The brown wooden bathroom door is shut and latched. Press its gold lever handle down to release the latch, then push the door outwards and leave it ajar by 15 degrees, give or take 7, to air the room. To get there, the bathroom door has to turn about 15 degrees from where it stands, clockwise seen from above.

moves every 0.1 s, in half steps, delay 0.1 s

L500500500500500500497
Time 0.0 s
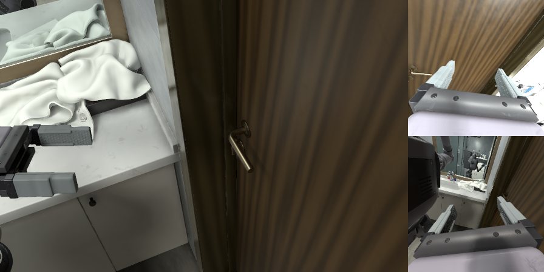C549 R498670276456507589581461543094e494722192 L452617339600507502504475403094e363656385

L507510507505502503500
L522528519510504510495
L536548532517504517500
L544562543522506522496
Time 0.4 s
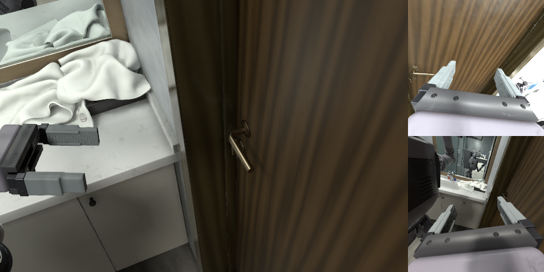C549 R498670276456507589581461543094e494722192 L456622343599513501503482402089e370660389

L549570546527508526500
L549570546527508526500
L547568547529508525500
L545566545529508525495
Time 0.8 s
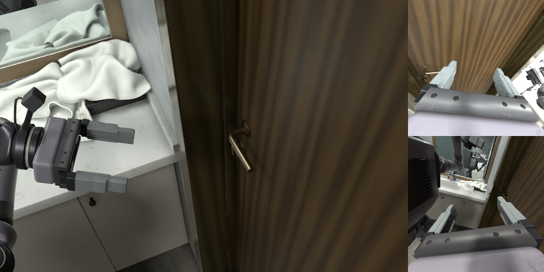C549 R498670276456507589581461543094e494722192 L465635351596529499499499400086e383670393

L545566545529508523500
L542564541530508523497
L540562540530508523500
L538558540530508523500
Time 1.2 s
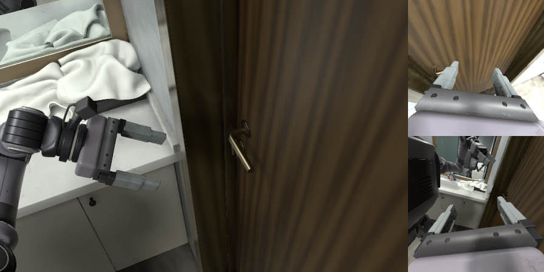C549 R498670276456507589581461543094e494722192 L476650361588547502490523403078e386674393

L538558540530508521500
L537556538530508521495
L537554536532508521500
L535552534532508521500
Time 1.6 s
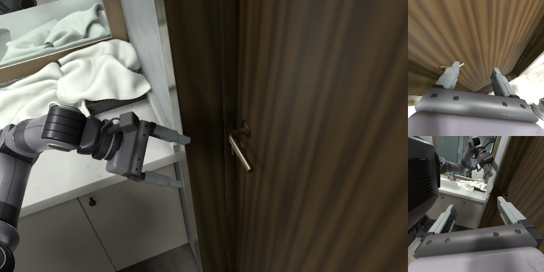C549 R498670276456507589581461543094e494722192 L484662369581559508479542411073e392676394

L533552535532506519500
L530550533532506519495
L530546531532506519500
L530544529534506518500
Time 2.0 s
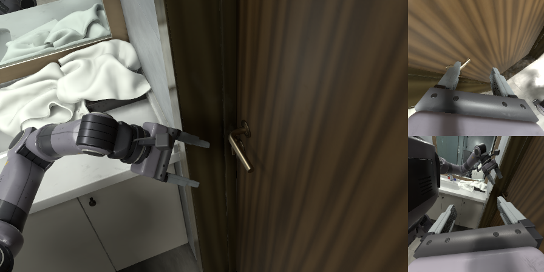C549 R498670276456507589581461543094e494722192 L491672377572566519468557425068e400679394

L527544528534506518500
L525542528534506518500
L525538526533506516500
L523538524533504516500
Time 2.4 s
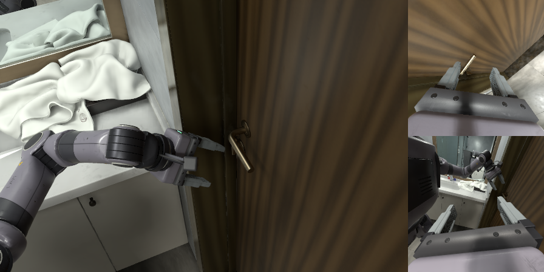C549 R498670276456507589581461543094e494722192 L497681383565569533457569442068e406681393

L522536522533504516500
L522532522533504516500
L520532521536502518500
L518530519535500516500
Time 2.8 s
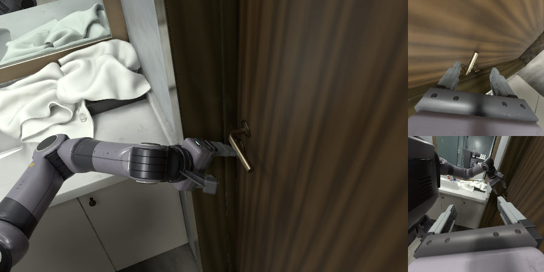C549 R498670276456507589581461543094e494722192 L501688387557566549446575462068e412683392

L515524514531502513500
L510518510522502510500
L505510505513500506500
L502504502
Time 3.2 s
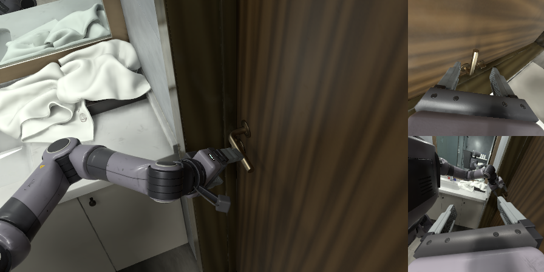C549 R498670276456507589581461543094e494722192 L504692390553561560440576475068e416684391

hold
hold
L513514518500500500474
L527528538
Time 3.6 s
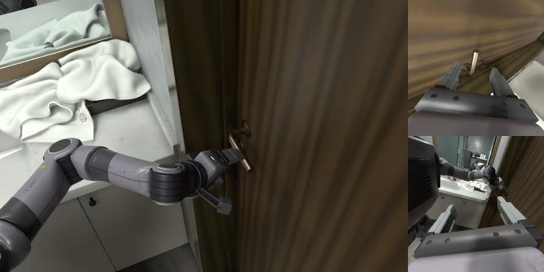C549 R498670276456507589581461543094e494722192 L504693390553560560440576475068e416684391

L537540550
L539540550
L534536541
L526528530
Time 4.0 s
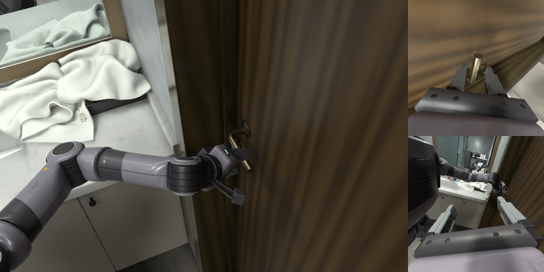C549 R498670276456507589581461543094e494722192 L512701401552561560440576475042e417687390

L518520519
L510512512
L505506505
hold
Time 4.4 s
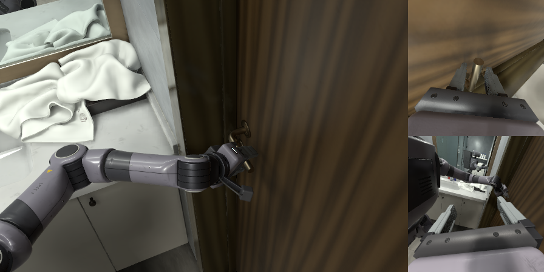C549 R498670276456507589581461543094e494722192 L515704404552560560440576475042e418688389

hold
L500500500500500500460
L500500500500500500460
L500500500500500500460
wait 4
L500498500500500500463
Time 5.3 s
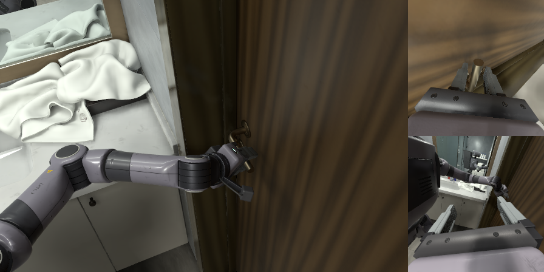C549 R498670276456507589581461543094e494722192 L515704404553560560440576475022e418688389

hold
hold
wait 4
L498510502513500506500
L497516505524500510500
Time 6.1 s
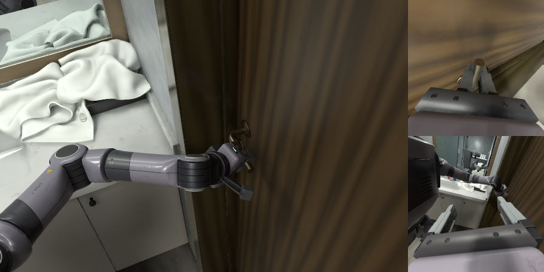C549 R498670276456507589581461543094e494722192 L515704404553560560441577475018e419688389

L497520507531500513500
L497520507531500515500e510490500
L497520507533500514500e516456507
L497520507531500515500e520432511
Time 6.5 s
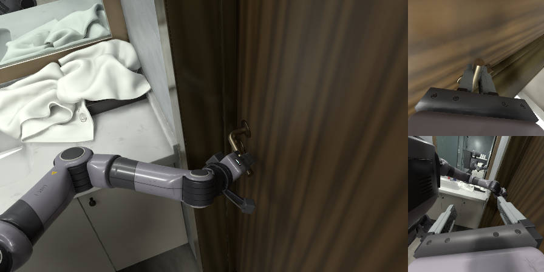C549 R498670276456507589581461543094e494722192 L515709405548550572434575491018e421685389

L497520507531502515500e529424505
L495520509533502516500e538422497
L494520511533502516500e543430490
Re502502502 L494518513531502517500e544448484
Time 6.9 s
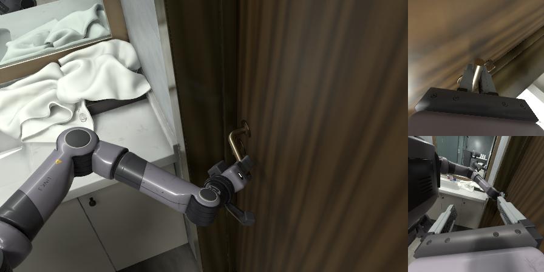C549 R498670276456507589581461543094e494722192 L514712407544540580429570505018e426673390

L497514515529502515500e540464483
L502510514521502513500e532480484
L509504515514504508500e521490490
L519502517509504506500e517496491
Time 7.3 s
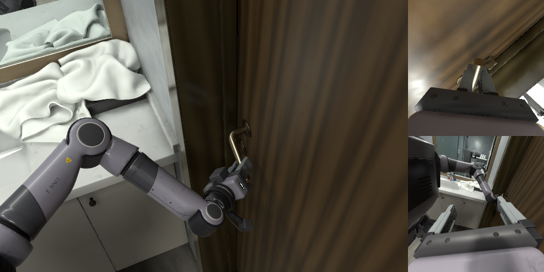C549 R498670276456507589581461543094e494722192 L514715410542528586424563517018e434664386

L532500519505506505500e515494491
L545496523498510502500
L555494523492512499500
L565488521481512497500
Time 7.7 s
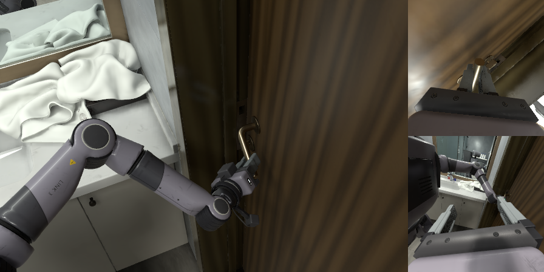C549 R498670276456507589581461543094e494722192 L522715413547530583425564519018e436664385

L570486518475514494500
L572484518470514493500
L572484516471514495500
L568484514469512495500
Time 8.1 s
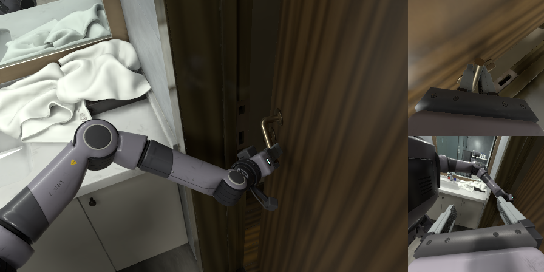C549 R498670276456507589581461543094e494722192 L537711417556543570431572511018e440662383

L563484511469512495500
L552484509469510495500
L544484506471508497500
L531486505477504496500
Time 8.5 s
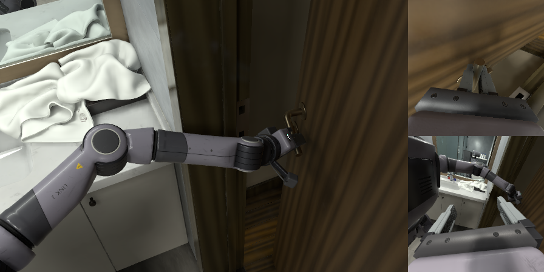C549 R498670276456507589581461543094e494722192 L549707419563555555435576500018e444662379

L521490502483502497500
L510496500491500497500
L504500499498500500500
hold
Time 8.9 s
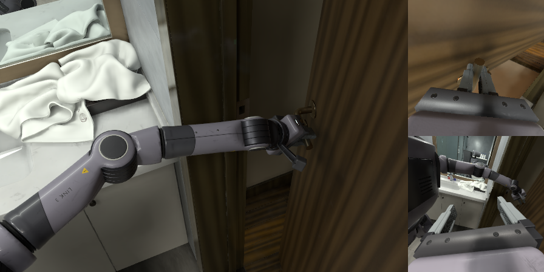C549 R498670276456507589581461543094e494722192 L554704420566560544436577491018e448664376

hold
L500504498500500502526
hold
hold
hold
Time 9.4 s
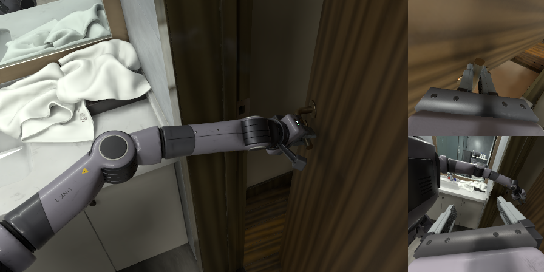C549 R498670276456507589581461543094e494722192 L554704419566561544436576491038e448664376

L502500500
hold
L498496498
L486488492
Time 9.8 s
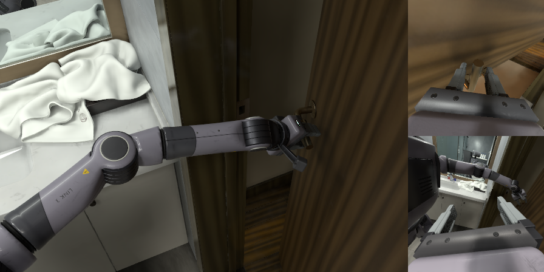C549 R498670276456507589581461543094e494722192 L554704419566561544436576491044e448664376

L473478485500500500540
L458468471500500500540
L444462459500500500540
L437462452500500500540
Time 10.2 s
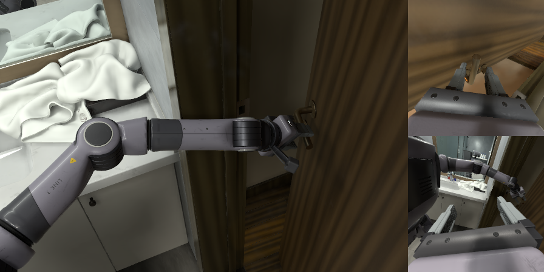C549 R498670276456507589581461543094e494722192 L546698413566561545436576492073e438657383

L430466447500500500521e430464531
L429476446e434476526
L431484445e441484521
L443492455
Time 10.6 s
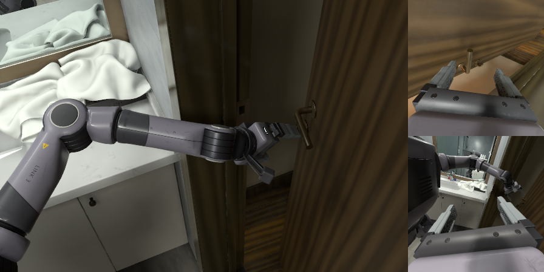C549 R498670276456507589581461544094e494722192 L531693402566560545436576492094e424652389

L460496467
L481498483
hold
hold
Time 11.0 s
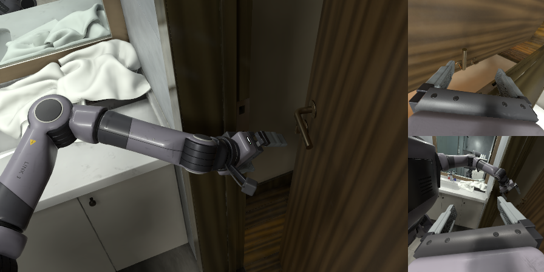C549 R498670276456507589581461543094e494722192 L525692398566560545436576492094e420652390

hold
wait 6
L498500500
hold
L500500500
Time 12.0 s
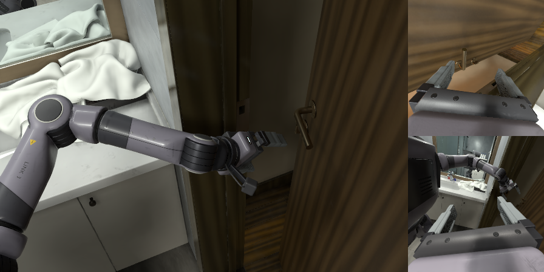C549 R498670276456507589581461543094e494722192 L525692398566561545435576492094e419652390

hold
hold
hold
hold
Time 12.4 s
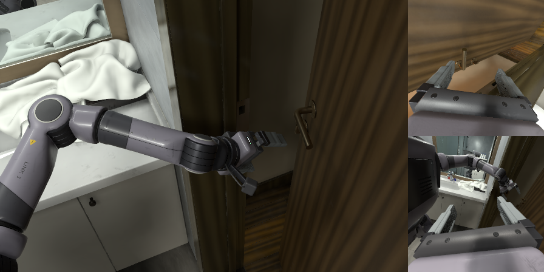C549 R498670276456507589581461543094e494722192 L525692398566561545436576492094e420652390

done
